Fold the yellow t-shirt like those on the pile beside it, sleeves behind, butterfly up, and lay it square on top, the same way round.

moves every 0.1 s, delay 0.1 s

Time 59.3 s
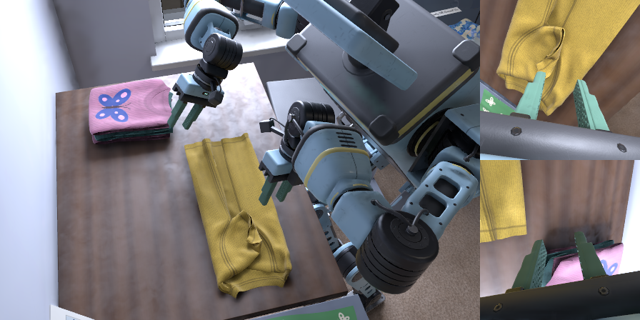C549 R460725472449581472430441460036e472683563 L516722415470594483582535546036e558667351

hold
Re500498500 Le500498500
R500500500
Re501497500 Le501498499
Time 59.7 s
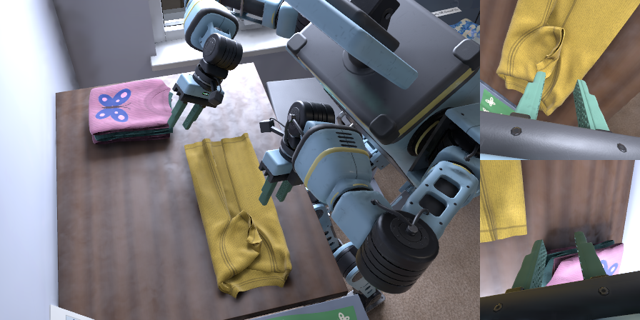C549 R460725472449581472429442460036e472683563 L516722415470594483582535546036e558667351

hold
Re501497500 Le500497501
hold
Re501496500 L500500500e500498501
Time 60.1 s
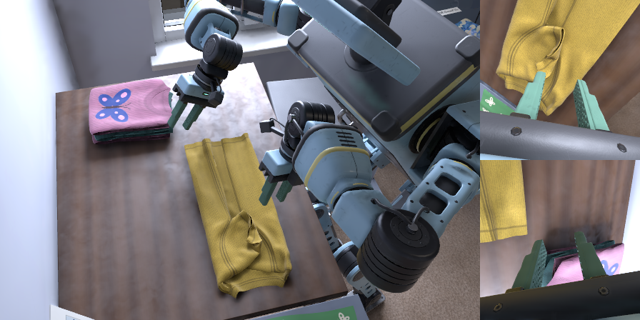C549 R460725472449581472430442460036e472682563 L516722415470594483582535546036e558666351

Le500499500
hold
hold
Re500498500 Le500497500
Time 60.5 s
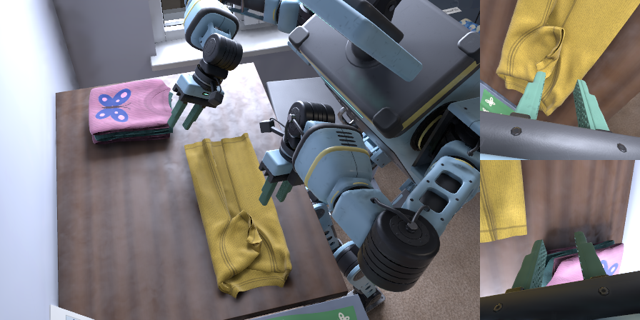C549 R460725472449581472429442460036e472681563 L516722415470594483582535546036e558666351

R500499500
hold
hold
hold
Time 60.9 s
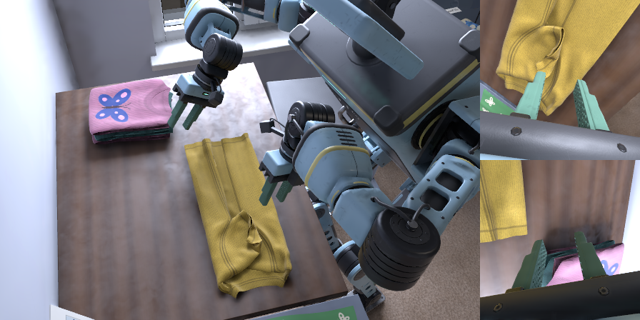C549 R460725472449581472429442460036e472680563 L516722415470594483582534546036e558665351

R500500500499503499500 L499500503501498500500
R501501500499505498500 L499501507501496500500
R501502500499508497500 L498502510502494501500
R501503500498512496500 L497503513503492501500
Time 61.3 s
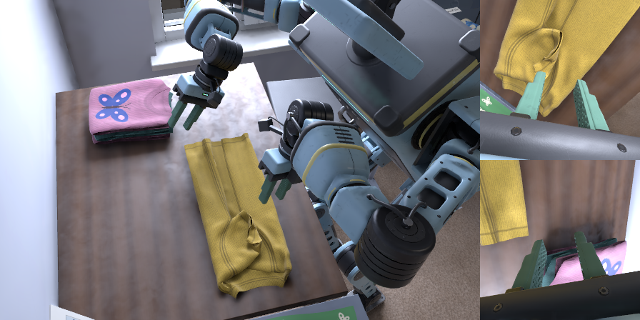C549 R460725472449582474426443464036e472680562 L515722417471594483580534550036e556665352

R502503499498514495500 L496504517504491501500
R502503500498515494500 L495504519504490501500
R502504500497516494500 L495504520504489501500
R502504500497517494500 L496505520504488501500
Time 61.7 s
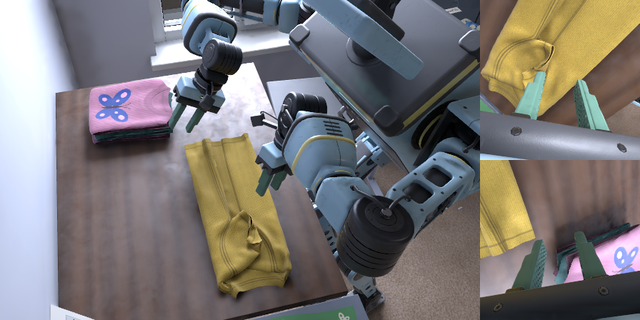C549 R461727472451585482416448483036e469681557 L513724424471594484571532563036e550666357

R502504499497517494500 L496505520504489501500
R502504499497516494503 L495505520505489501503
R503504500497516493500e497498491 L496504520505489501500e486500516
R503503500497516493500 L496504520504489501500
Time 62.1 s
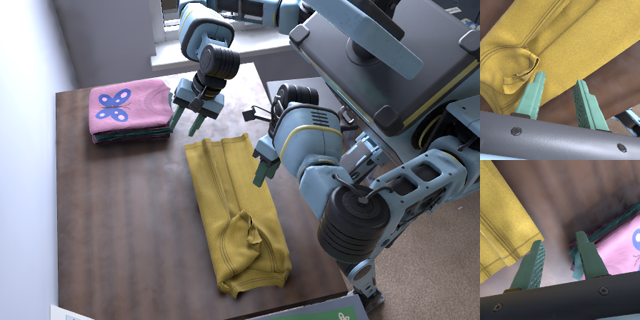C549 R462729471455589490411456507039e468682552 L512726433473595485558528576039e543668364

R503503499498516494500 L496504520504489501500
R502504499498516494500 L495505519504489501500
R502504499497516494500 L495505519505489501500
R503504499497516494500 L495505520505488501500
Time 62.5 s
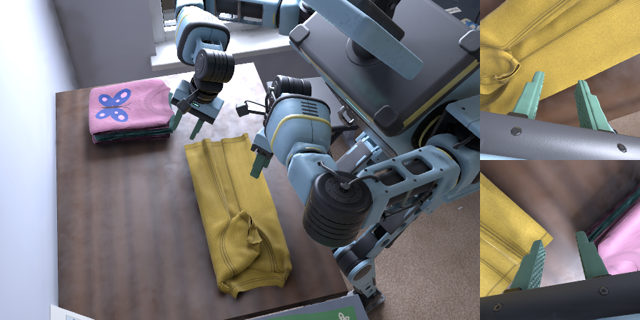C549 R463730471462593497412465531039e466682548 L510728441474596486544524586039e538669372

R504503499497516494500 L496504520504488501500
R503503499497517494500 L496504520504489501500
R503504499498517494500 L495505520504489501500
R503504499498516494500 L495505520504489501500
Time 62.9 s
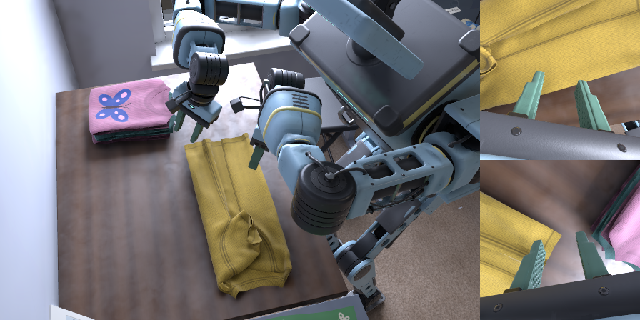C549 R465732471471596501420475554039e466684546 L508730450475596488527519594039e533672379

R503503498497516494500 L496504520504489502500
R503503498497516494500 L496504520505489502500
R503504499497516494500 L495505520505489501500
R503504498497516494500e500501500 L495505520505489501500e494503517
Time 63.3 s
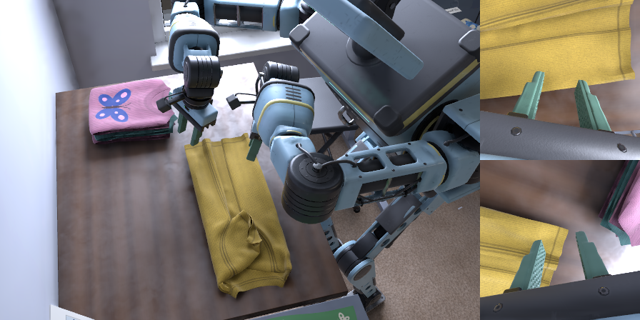C549 R466733470480598504434484573039e465686544 L506732459475596490511513599039e530675386

R503504498497516494500 L495504520504489501500
R503503498498515494500 L496504518504490501500
R502502499499509496500 L498503511502494501500e497515508
Le498524504
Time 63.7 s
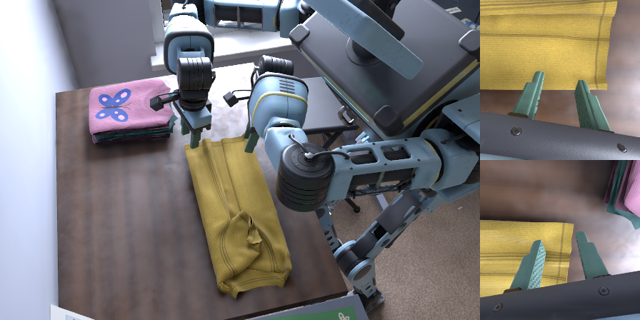C549 R467735469489599504451492587039e465687544 L504734467475596492495507600039e527677394

Le500528500
R500499500500500500500 L500501499500500500500e501529500
R500499500499501500503 L500501500500499500503e501525503
R501502500499506498500 L498502507502496500500e499512508
